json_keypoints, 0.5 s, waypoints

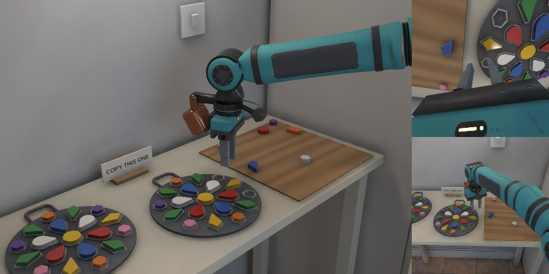R 680 338 65, 0 0 -100, -42 91 0, 32. Camera -45 1062 597, 67 -61 -42, -68 -74 -2
{"arm": {"points": [679.9, 337.6, 185.5, 690.5, 314.2, 65.4, 668.7, 361.7, 65.6]}}

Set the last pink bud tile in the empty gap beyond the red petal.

{"arm": {"points": [791.9, 248.9, 174.8, 816.5, 238.0, 55.0, 768.1, 257.8, 54.7]}}
